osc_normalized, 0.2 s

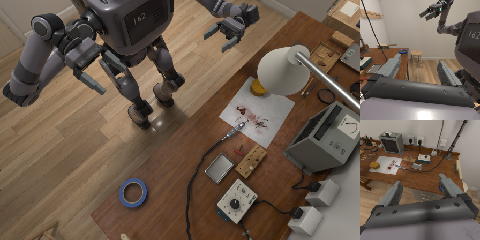R 345 -320 386, 85 18 -50, 30 -93 19, 94. L 417 110 267, -11 -99 -7, -98 12 -14, 94. Camera 738 -443 913, -27 29 -92, 72 69 1

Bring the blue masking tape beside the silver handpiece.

[-0.001, 0.000, -0.122, 0.000, 0.000, 0.000, -1.00, -0.001, 0.001, -0.122, 0.000, 0.000, 0.000, -1.00]
